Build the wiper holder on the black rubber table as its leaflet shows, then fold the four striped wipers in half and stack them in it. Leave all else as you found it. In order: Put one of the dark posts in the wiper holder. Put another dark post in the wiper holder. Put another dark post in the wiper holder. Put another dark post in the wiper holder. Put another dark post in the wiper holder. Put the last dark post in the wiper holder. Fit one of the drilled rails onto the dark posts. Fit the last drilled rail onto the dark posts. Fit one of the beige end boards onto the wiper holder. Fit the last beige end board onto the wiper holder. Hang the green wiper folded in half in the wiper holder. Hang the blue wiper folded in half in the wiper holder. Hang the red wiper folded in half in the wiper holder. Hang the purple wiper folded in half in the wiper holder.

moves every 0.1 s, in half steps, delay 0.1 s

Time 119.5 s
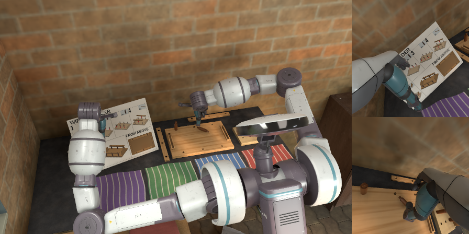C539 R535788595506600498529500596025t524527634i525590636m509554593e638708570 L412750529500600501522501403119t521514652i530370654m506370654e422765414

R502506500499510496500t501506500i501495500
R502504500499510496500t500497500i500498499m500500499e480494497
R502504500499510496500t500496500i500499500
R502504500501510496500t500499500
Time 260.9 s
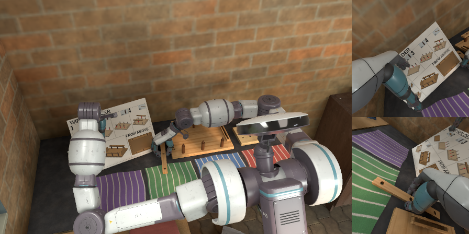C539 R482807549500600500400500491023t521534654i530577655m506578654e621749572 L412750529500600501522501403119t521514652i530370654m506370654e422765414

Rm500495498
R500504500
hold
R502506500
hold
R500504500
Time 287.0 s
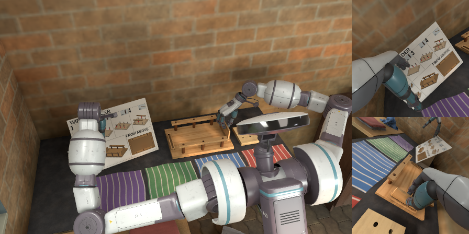C539 R571790587497600501403497475003t521545653i530568654m506568655e702739557 L412750529500600501522501403119t521514652i530370654m506370654e422765414

R500508500
R500508500e500496500
R500510500
R500498500
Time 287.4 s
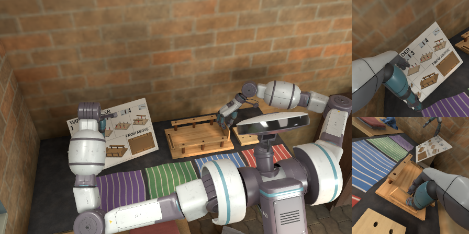C539 R571791587497600501403497475003t521545653i530568654m506568655e702739557 L412750529500600501522501403119t521514652i530370654m506370654e422765414

hold
hold
hold
hold
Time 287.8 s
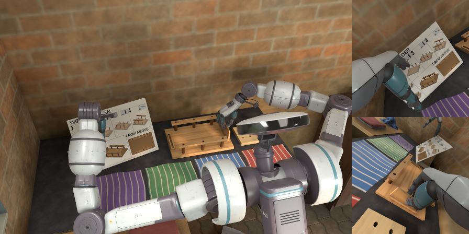C539 R571791587497600501403497475003t521545653i530568654m506568655e702739557 L412750529500600501522501403119t521514652i530370654m506370654e422765414

hold
R500500500502500500500t501514496i500492497m500492496
R500498502
R499498504504500501500
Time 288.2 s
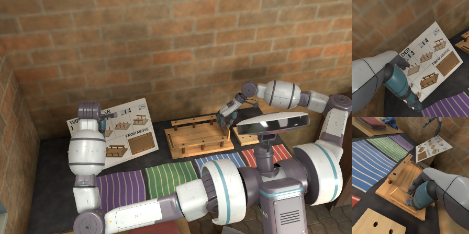C539 R571791587497600501403497475003t521545653i530568654m506568655e702739557 L412750529500600501522501403119t521514652i530370654m506370654e422765414

hold
R500500502
hold
hold
hold
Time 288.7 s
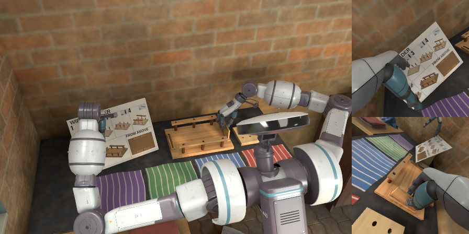C539 R570790588497600503403498475003t521545654i530568654m506568655e702739557 L412750529500600501522501403119t521514652i530370654m506370654e422765414

hold
R500502500502500500500
R500504498504500501500
R500504498504500501500
R500504498504500501500
R500504500
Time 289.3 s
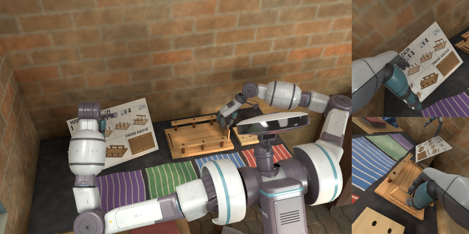C539 R570791588496600505403498475003t521545654i530568654m506568655e703739557 L412750529500600501522501403119t521514652i530370654m506370654e422765414

R500506500502500500500
R500508500
R500500500
hold
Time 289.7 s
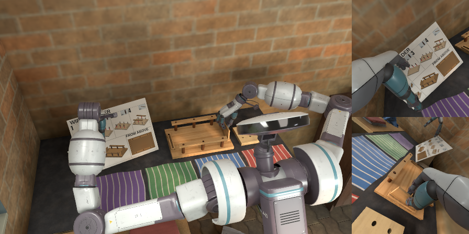C539 R570791588496600506403498475003t521545654i530568654m506568655e703739556 L412750529500600501522501403119t521514652i530370654m506370654e422765414

hold
hold
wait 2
R500500502
R500498502
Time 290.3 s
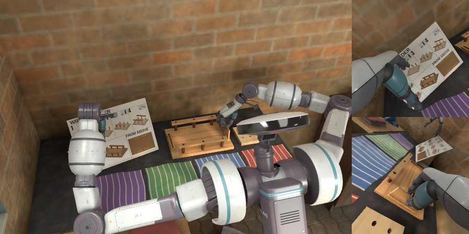C539 R570791588496600506403498475003t521544654i530568654m506568655e703739557 L412750529500600501522501403119t521514652i530370654m506370654e422765414

R499498504
Rt502515496
hold
R500500502
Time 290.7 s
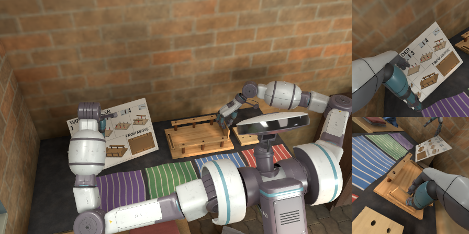C539 R570791588496600506403498475003t521544654i530568654m506567655e703739557 L412750529500600501522501403119t521514652i530370654m506370654e422765414

hold
hold
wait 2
R498502500
R500504500
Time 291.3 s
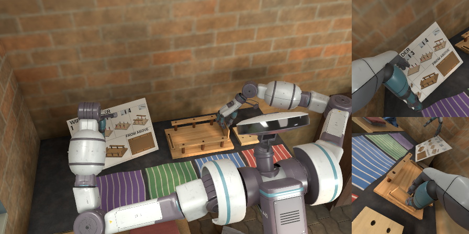C539 R570791588496600506403498475003t522545654i530568654m506567655e703739557 L412750529500600501522501403119t521514652i530370654m506370654e422765414

R500506498
R500506498
R500506498
R500506498
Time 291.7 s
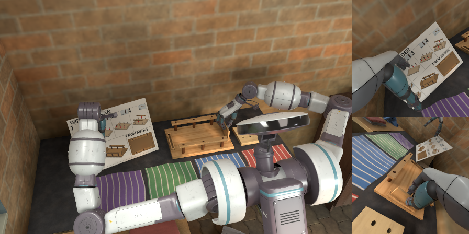C539 R570792588496600506403498475003t522545654i530568654m506567655e703740557 L412750529500600501522501403119t521514652i530370654m506370654e422765414

R501506496
R501508496
R500508498
R500500500500500500500
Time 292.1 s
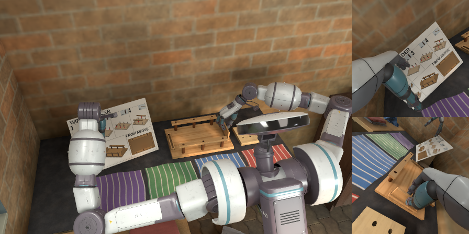C539 R570793587496600506403498475003t521544654i530568654m506567654e703740556 L412750529500600501522501403119t521514652i530370654m506370654e422765414

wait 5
Rt502513496i500494498m500494497
Rt501505498i500498499m500498499
Rt500499500i500501500m500501500
hold
Ri500501500m500501500
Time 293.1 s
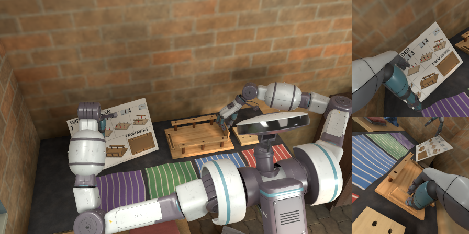C539 R570792587496600506403498474005t522543654i530569654m506568654e703740556 L412750529500600501522501403119t521514652i530370654m506370654e422765414

Rt500499500i500501500m500501500
Rt500498500i500502500m500502500
Rt500495500i500506500m500508500
Rt500493499i500509500m500510500
Rt500495499i500507500
Rt500498499
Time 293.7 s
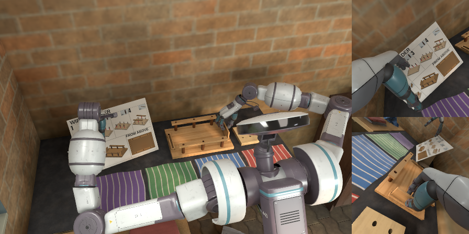C539 R570793587496600506403498475016t521538654i530575654m506575654e703740556 L412750529500600501522501403119t521514652i530370654m506370654e422765414

hold
hold
R500498500
R500496500
R500490500
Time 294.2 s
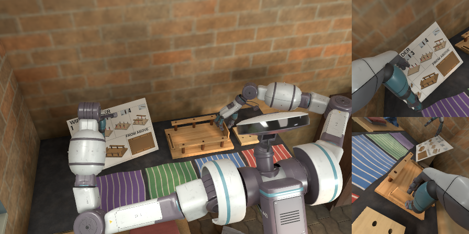C539 R570792587496600506403498475022t521536653i530579654m506579655e703740556 L412750529500600501522501403119t521514652i530370654m506370654e422765414

R500486500
R500488500
R500494500
hold
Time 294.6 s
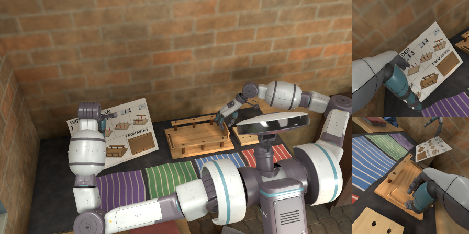C539 R570790587496600506403498475022t521536653i530579654m506579655e703739556 L412750529500600501522501403119t521514652i530370654m506370654e422765414

hold
R502490500
R506480501
R516470502
R528468502
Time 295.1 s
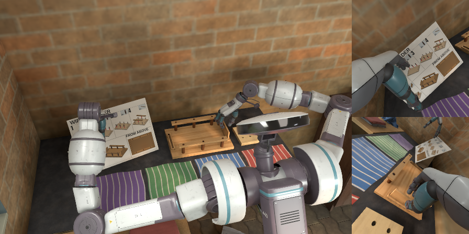C539 R571788587496600506403498475022t521536653i530579654m506579655e704739556 L412750529500600501522501403119t521514652i530370654m506370654e422765414

R548476505498500500500e532488479
R566486509e542494471
R580496510496500499500e549500464
R584502511496500499500e552506461
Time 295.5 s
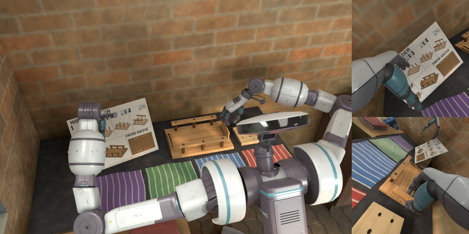C539 R579783588496600506403498475022t521536653i530579654m506579655e710737552 L412750529500600501522501403119t521514652i530370654m506370654e422765414

R584504511496500499500e553506459
R584504511e548504460
R584502511496500499500e544504461
R584502511e545502457
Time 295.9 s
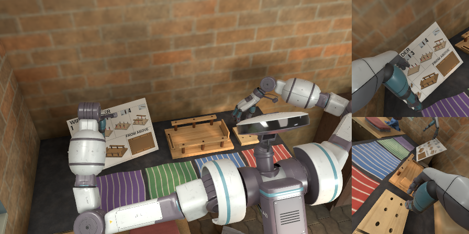C539 R596784590496600504403497475022t521536653i530579654m506579655e721738544 L412750529500600501522501403119t521514652i530370654m506370654e422765414

R584502511496500499500e540502460
R586502512e538502460
R584502511496500499500e536502461
R583500513e534498461
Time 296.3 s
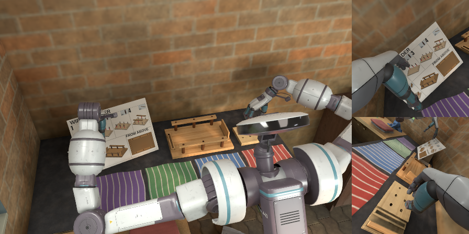C539 R614784593496600501403496474022t521536653i530579654m506579655e729739535 L412750529500600501522501403119t521514652i530370654m506370654e422765414

R582508511497500497500
R573510511497500497500
R556522507
R537530507
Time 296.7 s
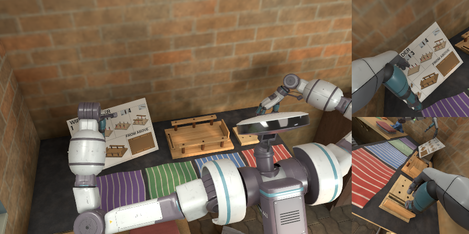C539 R630785595496600500403496475022t521536653i530579654m506579655e736739527 L412750529500600501522501403119t521514652i530370654m506370654e422765414

R520532503
R508526502
R502514500
R500506500
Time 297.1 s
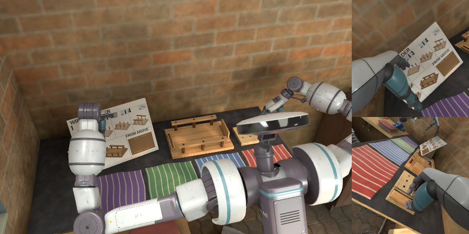C539 R635791596497600499403496475022t521536653i530579654m506579655e737741525 L412750529500600501522501403119t521514652i530370654m506370654e422765414

hold
hold
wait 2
R500502500
R498504500
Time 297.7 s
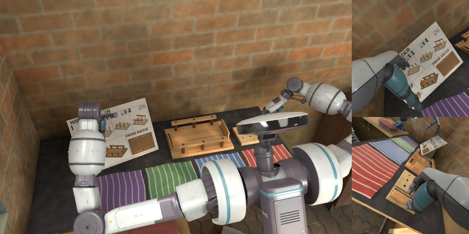C539 R635792596497600499403497475022t521536653i530579654m506579655e737741525 L412750529500600501522501403119t521514652i530370654m506370654e422765414

R498508500
R498510500
R498512500
R498512500
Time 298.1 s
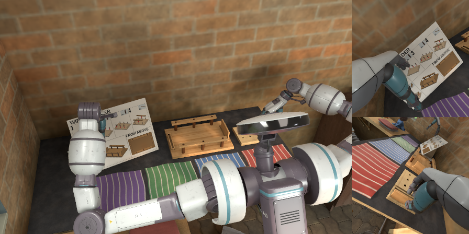C539 R635793595497600499403497475022t521536653i530579654m506579655e737742525 L412750529500600501522501403119t521514652i530370654m506370654e422765414

R500512500
R500512500
R500510500
R500510500
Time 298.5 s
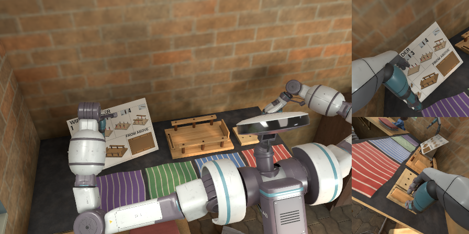C539 R635796595497600499403497475022t521536653i530579654m506579655e737742525 L412750529500600501522501403119t521514652i530370654m506370654e422765414

R500508500
R500506500
Re500494500
hold
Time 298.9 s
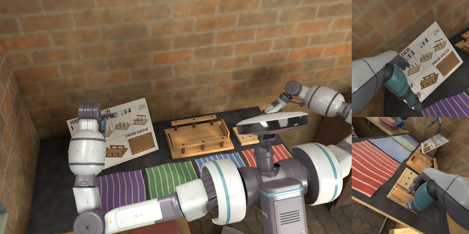C539 R635797595497600499403497475022t521536653i530579654m506579655e737743525 L412750529500600501522501403119t521514652i530370654m506370654e422765414

hold
hold
hold
Rt500503500i500497500m500496500
Rt500504500i500496500m500495500
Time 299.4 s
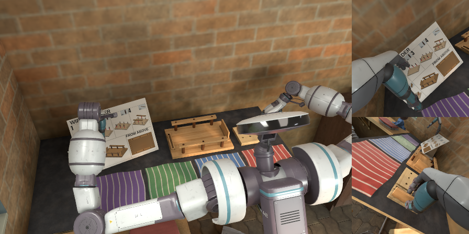C539 R635797595497600499403497475022t521536653i530579654m506579655e737742525 L412750529500600501522501403119t521514652i530370654m506370654e422765414

Rt500504500i500496500m500495500
Rt500504500i500496500m500495500
Rt500504500i500496500m500495500
Ri500496500m500495500
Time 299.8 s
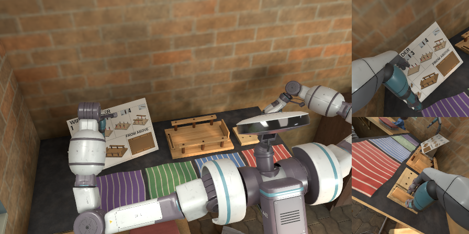C539 R635797595497600499403497475012t522541653i530574654m506573655e737742525 L412750529500600501522501403119t521514652i530370654m506370654e422765414

Rt500504500i500495500m500495500
Rt500504500i500495500m500495500
Rt500499500i500495500m500499500
Rt500503499i500498499m500498499
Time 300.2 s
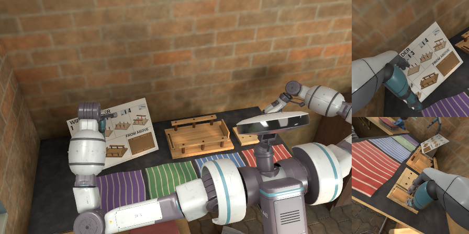C539 R635797595497600499403497475005t522543654i530569655m506568655e737742525 L412750529500600501522501403119t521514652i530370654m506370654e422765414

Rt501509497i499496498m500497498
Rt501515496i499494497m500496498
Rt501515495i499493497m500496498
Ri500492497m501495498
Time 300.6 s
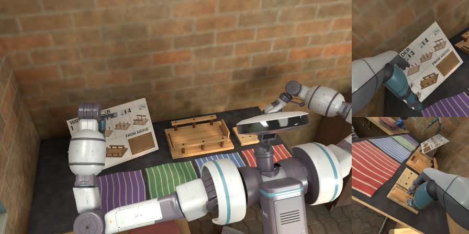C539 R635797595497600499403497475003t522545653i529569654m505568655e737742525 L412750529500600501522501403119t521514652i530370654m506370654e422765414

hold
Rt501513496i500491497
hold
hold
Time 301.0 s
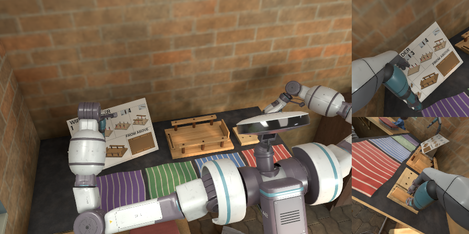C539 R635797595497600499403497475003t522545653i530569654m506568655e737742525 L412750529500600501522501403119t521514652i530370654m506370654e422765414

hold
R500498500
R500496500
R500492500
R500488500
R500486500
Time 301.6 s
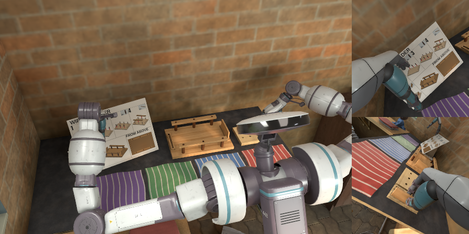C539 R635796595497600499403497475003t522545653i530568654m506568655e737742525 L412750529500600501522501403119t521514652i530370654m506370654e422765414

R500488500
R500488498
R500488500
R500486500
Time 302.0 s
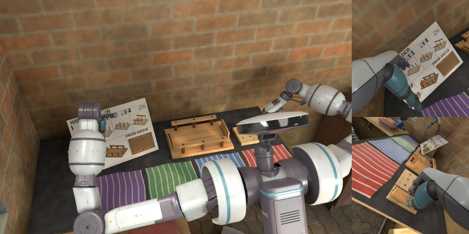C539 R635794595497600499403497475003t521545653i530568654m506568655e737741525 L412750529500600501522501403119t521514652i530370654m506370654e422765414

R500488500
R500490500
R500494500
hold
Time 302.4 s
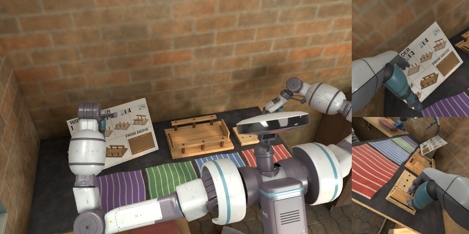C539 R635791595497600499403497475003t521545653i530568654m506568655e737741525 L412750529500600501522501403119t521514652i530370654m506370654e422765414

hold
R498488500
R496474499
R490456500
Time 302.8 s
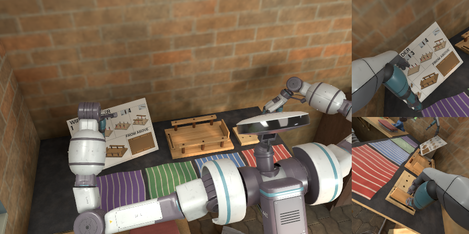C539 R635790595497600499403497475003t521545653i530568654m506568655e737741525 L412750529500600501522501403119t521514652i530370654m506370654e422765414

R486446499e491482512
R478438499e491478514
R470438497e485480519
R454452494e482486523
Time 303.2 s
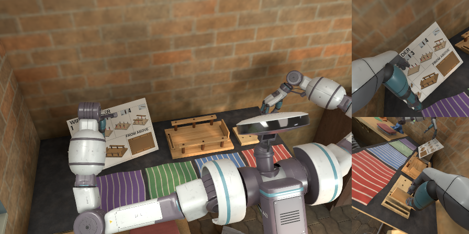C539 R631779595497600499403497475003t522545653i530568654m506568655e736738527 L412750529500600501522501403119t521514652i530370654m506370654e422765414

R440466492
R429486488
R421490488
R417498487e462494540
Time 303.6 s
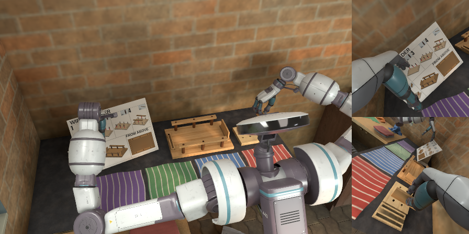C539 R619773593497600499403497475003t521545653i530568654m506568655e731736533 L412750529500600501522501403119t521514652i530370654m506370654e422765414

R415500486500500502500e462492538
R415498486e458496541
R415500486e458498540
R415500486e454496541
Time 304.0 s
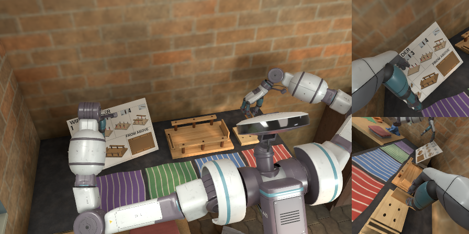C539 R600773590497600499403497475003t521545653i530568654m506568655e720735544 L412750529500600500522500403119t521514652i530370654m506370654e422765414

R415496486e452494540
R415500486e450494540
R415498486e448496539
R415498486e444492538
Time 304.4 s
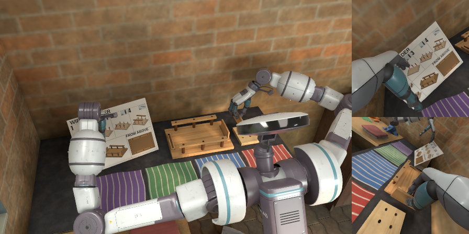C539 R584772588497600499403497475003t521545653i530568654m506568655e713733550 L412750529500600500522500403119t521514652i530370654m506370654e422765414

R417500487e444494536
R416498489e440492535
R415500486e441494534
R415500486e437492533
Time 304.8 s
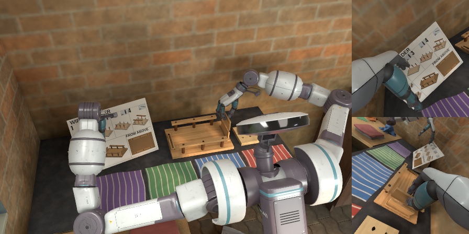C539 R567772585497600499403497475003t521545653i530568654m506568655e701732558 L412750529500600500522500403119t521514652i530370654m506370654e422765414

R415502484e433492532
R415502484t502513496i500492497m500494497e436492528
R416504483
R416506481
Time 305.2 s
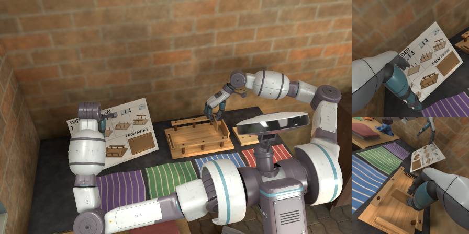C539 R550772582497600499403497475003t522545653i530568654m506568655e687730565 L412750529500600500522500403119t521514652i530370654m506370654e422765414

R418510481e431498523
R418508483e430494521
R418508481e428490518
R416510481
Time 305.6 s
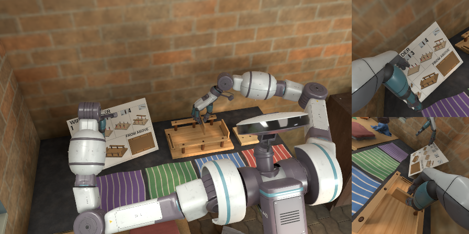C539 R531774578497600499403497475003t522545653i530568654m506568655e668729570 L412750529500600500522500403119t521514652i530370654m506370654e422765414

R416510481
R416510481e425496511
R418510481
R418508481
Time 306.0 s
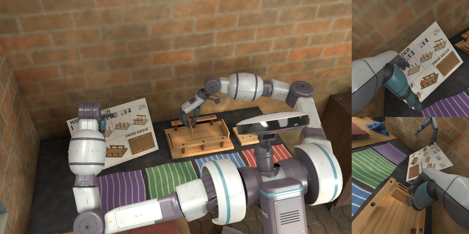C539 R516776574497600499403497475003t522545653i530568654m506568655e657729573 L412750529500600500522500403119t521514652i530370654m506370654e422765414

R419512479
R422516482e430500502
R432522484
R449528488
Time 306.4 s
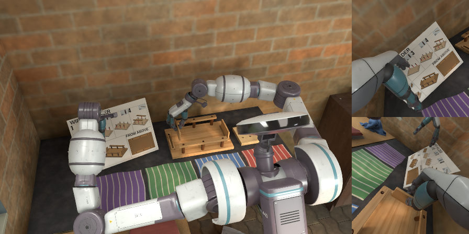C539 R500779570497600499403497475003t522545653i530568654m506568655e641729574 L412750529500600500522500403119t521514652i530370654m506370654e422765414

R465534492
R480532497
R490526498
R498514500
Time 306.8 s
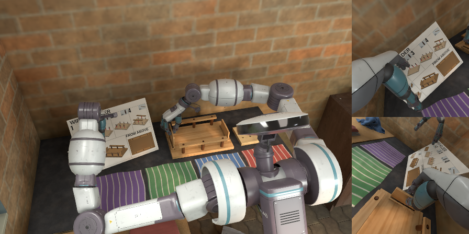C539 R493785569497600499403497475003t522545653i530568654m506568655e633732574 L412750529500600501522501403119t521514652i530370654m506370654e422765414

hold
R500500500
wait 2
R500500502
R500504502500502500500
